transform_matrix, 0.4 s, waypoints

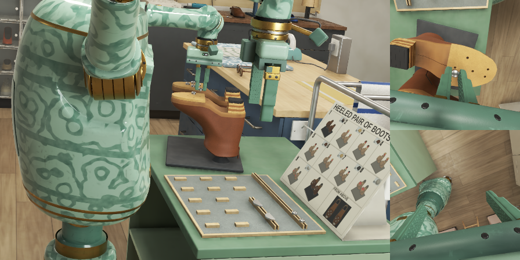R 319 -352 432, 0 0 -100, 0 -100 0, 110. L 314 553 256, -2 0 -100, -100 7 2, 13. Base. Camera 84 -1454 702, 11 95 -28, 99 -8 10
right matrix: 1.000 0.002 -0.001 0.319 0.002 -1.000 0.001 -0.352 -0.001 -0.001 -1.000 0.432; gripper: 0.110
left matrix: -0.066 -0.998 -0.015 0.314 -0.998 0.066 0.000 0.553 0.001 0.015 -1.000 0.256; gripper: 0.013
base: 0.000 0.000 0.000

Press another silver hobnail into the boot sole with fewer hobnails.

right matrix: 1.000 0.002 0.000 0.319 0.002 -1.000 0.001 -0.352 0.000 -0.001 -1.000 0.432
left matrix: -0.066 -0.998 -0.003 0.314 -0.998 0.066 0.001 0.553 0.000 0.003 -1.000 0.247; gripper: 0.000
